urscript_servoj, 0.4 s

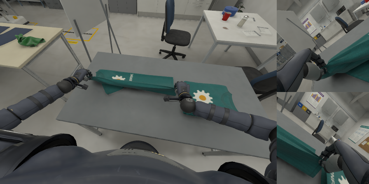R joints 48 50 -88 114 -17 -66 96, 542 -186 911, 46 -1 -89, 89 -2 46, 1, tips 16 42 123, 20 59 126, 4 57 125, -12 51 122, -27 53 109. L joints 0 66 -23 97 2 -16 65, 557 437 910, 46 -1 -89, -89 2 -46, 1, tips 16 -43 123, 19 -59 125, 4 -58 126, -13 -52 122, -28 -54 109. Torso joints 782. Base. Head 8 57. Camera 119 10 1480, 53 8 -84, 15 -99 0
servoj([0.8330, 0.8802, -1.5330, 1.9943, -0.2904, -1.1448, 1.6831]) # right
rq_move(253) # right
set_thumb([0.016, 0.042, 0.123]) # right
set_index([0.020, 0.059, 0.126]) # right
set_middle([0.004, 0.057, 0.125]) # right
set_ring([-0.012, 0.051, 0.122]) # right
set_little([-0.027, 0.053, 0.109]) # right
servoj([0.0049, 1.1451, -0.4099, 1.6891, 0.0435, -0.2774, 1.1276]) # left
rq_move(253) # left
set_thumb([0.016, -0.043, 0.123]) # left
set_index([0.019, -0.059, 0.125]) # left
set_middle([0.004, -0.058, 0.126]) # left
set_ring([-0.013, -0.052, 0.122]) # left
set_little([-0.028, -0.054, 0.109]) # left
set_torso([0.782])
set_base([0.000, 0.000, 0.0000])
set_head([0.1476, 1.0008])

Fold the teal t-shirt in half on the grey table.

servoj([0.7359, 0.8773, -1.5532, 1.9854, -0.4762, -1.1683, 1.7739]) # right
rq_move(255) # right
set_thumb([0.019, 0.069, 0.109]) # right
set_index([0.020, 0.039, 0.118]) # right
set_middle([0.004, 0.048, 0.121]) # right
set_ring([-0.012, 0.052, 0.122]) # right
servoj([-0.1901, 1.0065, -0.1999, 1.6871, -0.1267, -0.2060, 1.1351]) # left
rq_move(255) # left
set_thumb([0.019, -0.069, 0.110]) # left
set_index([0.020, -0.040, 0.118]) # left
set_middle([0.005, -0.048, 0.121]) # left
set_little([-0.027, -0.053, 0.109]) # left
set_base([0.000, 0.000, 0.0001])
